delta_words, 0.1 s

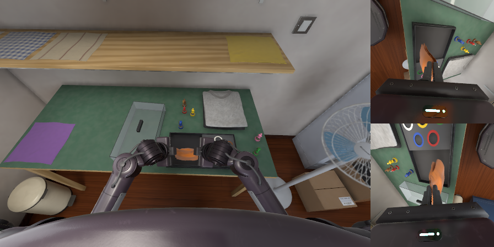R 54 620 289, -28 86 43, -7 43 -90, 4. L -54 619 290, 29 86 43, -5 -43 90, 4. Base. Head 0 54. Camera 822, 0 81 58, 100 0 0

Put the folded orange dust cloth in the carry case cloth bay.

R right 3 down 8 away 52 tipaway 0 close 4 L right 2 down 9 away 53 tipnear 1 open 2 B500500500 E501500
